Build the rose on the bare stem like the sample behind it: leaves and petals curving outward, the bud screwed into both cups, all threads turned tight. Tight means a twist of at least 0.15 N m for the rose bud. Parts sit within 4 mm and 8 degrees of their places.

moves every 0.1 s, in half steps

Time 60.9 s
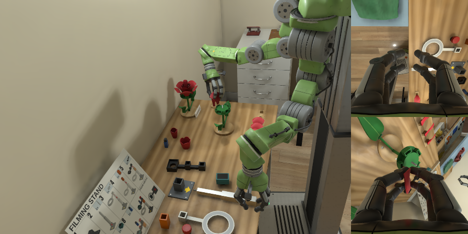C535 R526724615511577437543439433000t518493645i518507646m482507646r482494646e580663607 L535711420500600500407500537018t518517646i518483647m482483647r482517647e585669475

hold
hold
R504498500
hold
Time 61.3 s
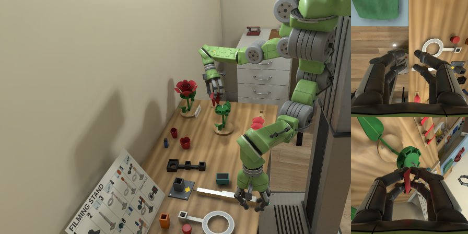C535 R527724614511577437543439433000t518493645i518507646m482507646r482494646e580663607 L535710420500600500407500537018t518517646i518483647m482483647r482517647e585668475

hold
R502504500498502500500
R504508498498504500500
R504512500
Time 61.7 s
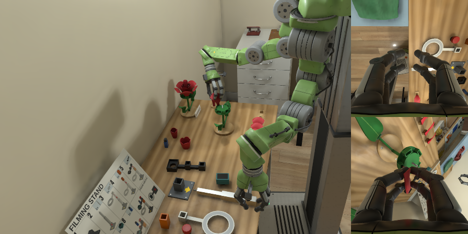C535 R527725614510576436542439433000t518493645i518507646m482507646r482494646e581664607 L535711420500600500407500537018t518517646i518483647m482483647r482517647e585669475

R504514500
R502516500
R502516500
R502512500
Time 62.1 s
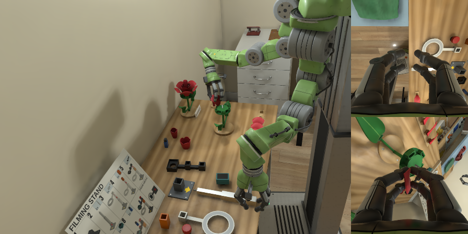C535 R527729614510576436542439433000t518493645i518507646m482507646r482494646e580666608 L535710420500600500407500537018t518517646i518483647m482483647r482517647e585668475

R502508500
R502504500
hold
hold
hold
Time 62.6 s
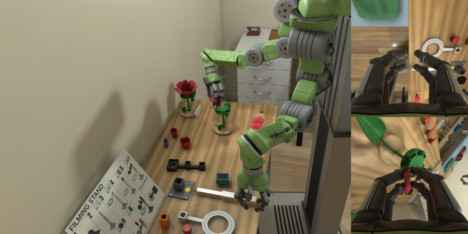C535 R527730614510576436542439433000t518493645i518507646m482507646r482494646e580666608 L535711420500600500407500537018t518517646i518483647m482483647r482517647e585668475

hold
Rt500510495i500483492m500484492r500516492
Rt500499500i500499500m500499500r500501500
Ri500501500m500501500r500499500
Rt500499500i500501500m500501500r500499500
Rt500499499i500501499m500501499r500499499
Rt500498500i500502500m500502500r500498500
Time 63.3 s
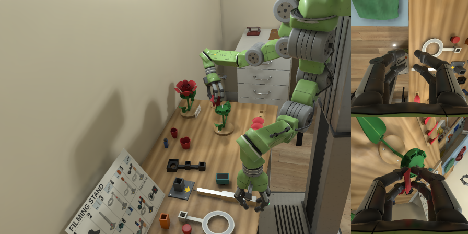C535 R527730614510576436542439433003t519491645i518509646m482510646r482491646e580666608 L535711420500600500407500537018t518517646i518483647m482483647r482517647e585669475

Rt500492501i500508500m500507500r500492500
hold
Rt500496501i500505500
Rt500499500
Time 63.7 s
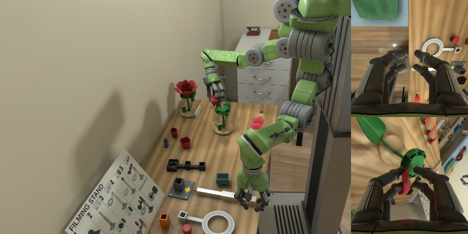C535 R527730614510576436542439433017t519484646i518517646m482517646r482484646e580666608 L535710420500600500407500537018t518517646i518483647m482483647r482517647e585668475

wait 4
R502498498
hold
hold
hold
R500494504
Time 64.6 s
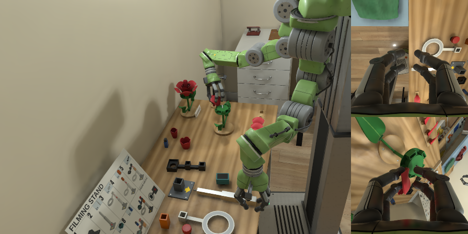C535 R527730614510576436542439433017t519484646i518517646m482517646r482483646e580666607 L535710420500600500407500537018t518517646i518483647m482483647r482517647e585668475

R497486508
R490474519
R483466532
R486466560498504498500
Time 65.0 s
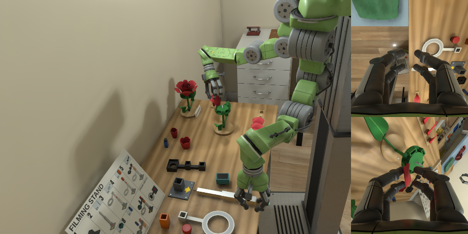C535 R525725618509576436542439433017t519484646i518517646m482517646r482483646e578663610 L535711420500600500407500537018t518517646i518483647m482483647r482517647e585668475

R493474585496508496500
R505486600495512494500
R516496607495514492500
R520502609495514492500
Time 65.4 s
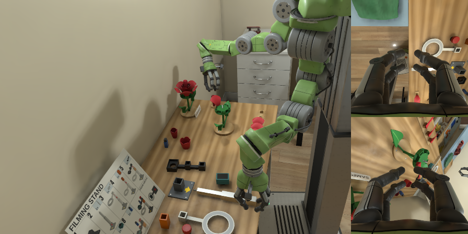C535 R525722637507573432534434433017t519484646i518517646m482517646r482483646e571655626 L535711420500600500407500537018t518517646i518483647m482483647r482517647e585668475

R520502609497516492500
R524504606502522496500
R527504598506528501500
R529508563511532507500
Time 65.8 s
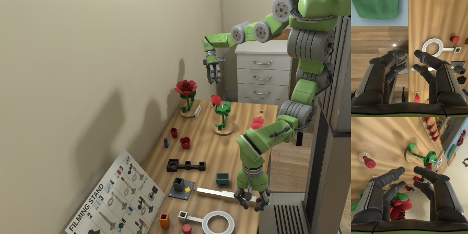C535 R529723660499572430521432430017t519484646i518517646m482517646r482483646e570649643 L535710420500600500407500537018t518517646i518483647m482483647r482517647e585668475

R529510525515532510500
R530512501515532512500
R535512486515532510500
R550522458511530507500
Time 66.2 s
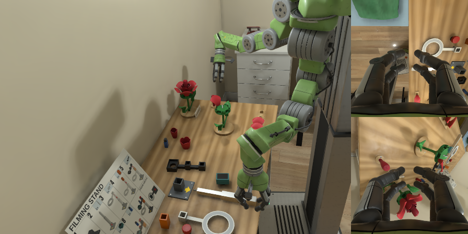C535 R535726663478578441508441419017t519484646i518517646m482517646r482483646e584663633 L535710420500600500407500537018t518517646i518483647m482483647r482517647e585668475

R563534433504524502500
R568538418500518498500
R565536416497514494500
R565536416495512492500
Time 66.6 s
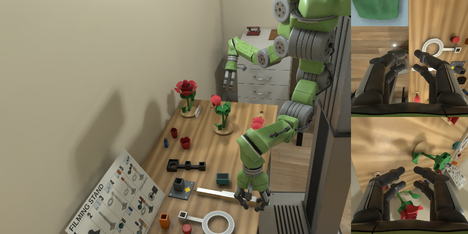C535 R548733649471580447495443418017t519484646i518517646m482517646r482483646e597675612 L535710420500600500407500537018t518517646i518483647m482483647r482517647e585669475

R565536416495508492500
R563536417495506490500
R563538417493506489500
R564536419493506489500
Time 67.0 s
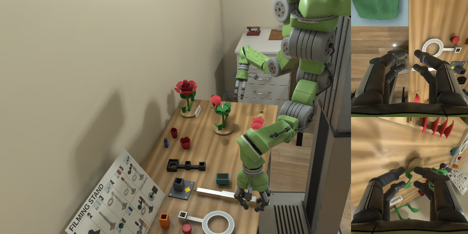C535 R561741631472580446486441420017t519484646i518517646m482517646r482483646e606680594 L535710420500600500407500537018t518517646i518483647m482483647r482517647e585669475

R564536419493506489500
R564536419495506488500
R560536421495504488500
R557532428495504488500
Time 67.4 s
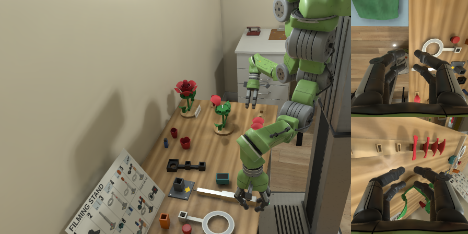C535 R574748614476580444478440423017t519484646i518517646m482517646r482483646e611680578 L535710420500600500407500537018t518517646i518483647m482483647r482517647e585669475

R548528439495504490500
R535520456
R521512474500502496500
R509506491
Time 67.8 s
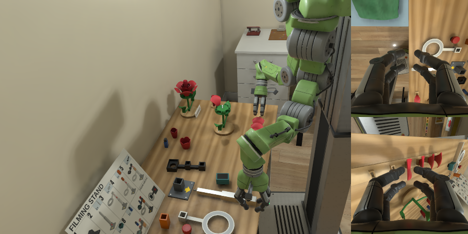C535 R582753604478580444473439425017t519484646i518517646m482517646r482483646e613679569 L535711420500600500407500537018t518517646i518483647m482483647r482517647e585669475

hold
hold
hold
hold
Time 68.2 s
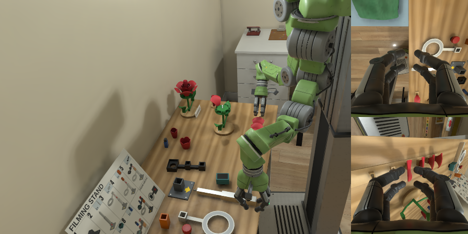C535 R582753604479580444473440425017t519484646i518517646m482517646r482483646e613679568 L535711420500600500407500537018t518517646i518483647m482483647r482517647e585669475

R499504494
R497512488498500500500
R492522479
R489530473
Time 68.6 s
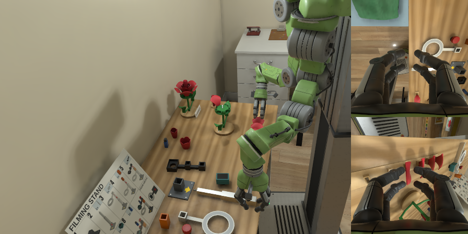C535 R581756600479579443473439426017t519484646i518517646m482517646r482483646e614680568 L535711420500600500407500537018t518517646i518483647m482483647r482517647e585669475

R491530473500500500500
R494526479t500502500i500498500m500499500r500502500
R494518485500500500500t500504500i500495500m500496500r500504500
R497510490
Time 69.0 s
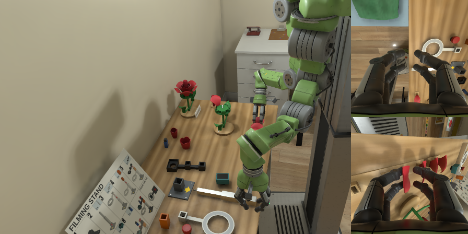C535 R579761596479579442473439426011t519486646i518514646m482515646r482486646e616681566 L535711420500600500407500537018t518517646i518483647m482483647r482517647e585669475

Rt500504500i500495500m500496500r500504500
Rt500504500i500495500m500496500r500504500
R500500502i500495500m500496500r500504500
Rt500504500i500495500m500496500r500504500
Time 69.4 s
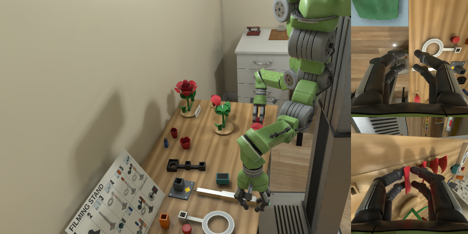C535 R579762596479579443473439426003t519490646i518509647m482510646r482490646e616681566 L535711420500600500407500537018t518517646i518483647m482483647r482517647e585669475

Rt500502500i500498500m500496500r500504500
Rt500499500i500500499m500496500r500505500
Rt500504499i500492497m500495498r500505498
Rt500513494i500480490m500483491r500517491
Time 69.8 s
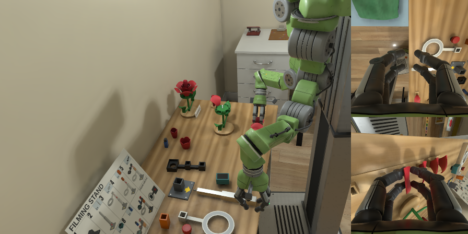C535 R579762596479579443473439426001t519491646i518508646m482509646r482492647e616681566 L535711420500600500407500537018t518517646i518483647m482483647r482517647e585669475

Rt500521489i500470483m500472483r500528483
Rt500523487i500468480m500469481r500531480
Rt500522487m500470481
R502494502
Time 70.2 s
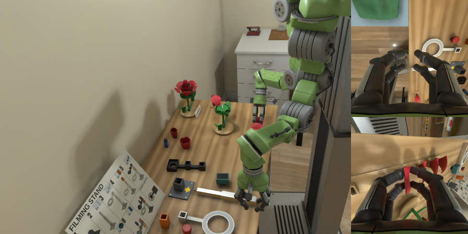C535 R579762596479579443473439426000t519493646i518507646m482507645r482493646e616681566 L535711420500600500407500537018t518517646i518483647m482483647r482517647e585669475

R502486502r500530481
R500476502
R500464504500498502500
R494450519503490506500
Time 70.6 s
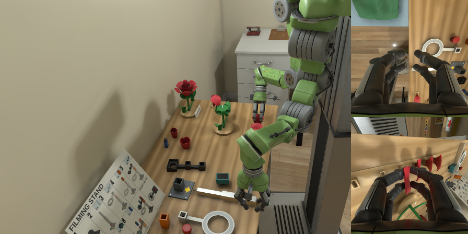C535 R579755596479579443474439425000t519493646i518507646m482507645r482493646e616680564 L535711420500600500407500537018t518517646i518483647m482483647r482517647e585669475

R482442534507480511500
R457442553514464521500
R436446563519450528500
R427448570522440532500
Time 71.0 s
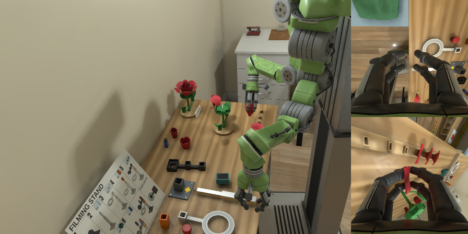C535 R569744608482583447507447415000t519493646i518507646m482507645r482493646e615679572 L535711420500600500407500537018t518517646i518483647m482483647r482517647e585669475

R427448570522438534500
R427448570522438532500
R427448570522438532500
R427448568521436530500
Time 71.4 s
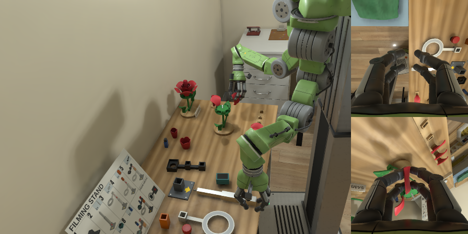C535 R553733623486587453556468423000t519493646i518507646m482507645r482493646e607677587 L535710420500600500407500537018t518517646i518483647m482483647r482517647e585668475

R426448564521436528500
R426450556523436528500
R425452548527434527500
R423456536529434525500
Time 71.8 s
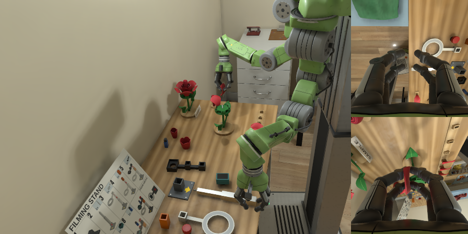C535 R537723635490593464590493456000t519493646i518507646m482507645r482493646e596671600 L535710420500600500407500537018t518517646i518483647m482483647r482517647e585669475

R424460522530434521500
R426466504534436518500
R426472486540438516500
R425482460545440511500
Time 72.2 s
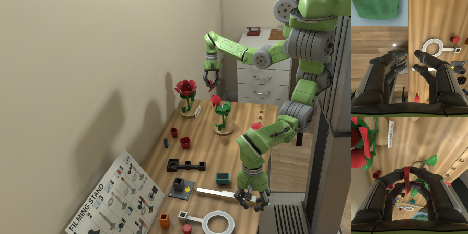C535 R521717635492598484600509503000t519493646i518507646m482507645r482493646e588668601 L535710420500600500407500537018t518517646i518483647m482483647r482517647e585669475

R429492435549444507500
R443500418551446503500
R456504410550444499500
R476504412547444491500
